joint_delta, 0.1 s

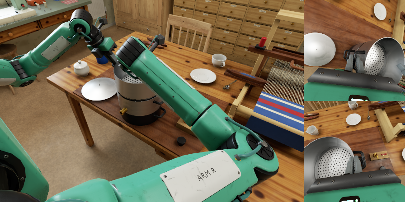R joints 68 20 -73 111 -146 96 73, 609 -3 244, 63 5 -77, 8 -100 1, 4. L joints 39 38 -29 119 -130 98 56, 589 216 233, 43 -22 -88, 12 -95 29, 9. Torso joints 643. Base. Camera 161 -357 661, 55 48 -68, 65 -76 0

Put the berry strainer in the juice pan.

R492504496499496486496496 L489503495500494484489491 B500500500
